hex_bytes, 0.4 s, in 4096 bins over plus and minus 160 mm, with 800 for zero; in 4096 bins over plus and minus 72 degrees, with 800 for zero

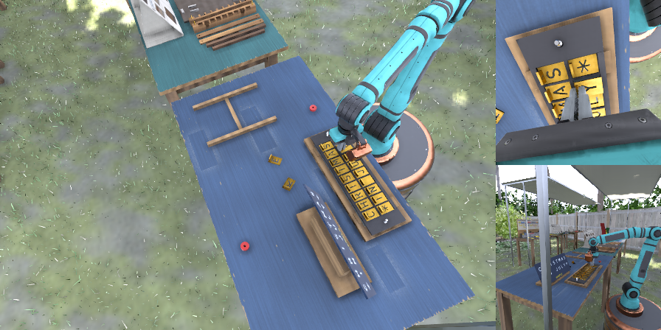R 258 1014 627, 0 100 0, 93 0 36, 3. Base. Camera 1918, -9 87 49, 99 10 0

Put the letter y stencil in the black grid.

8017FD81D7FF8007F9FFF800800800
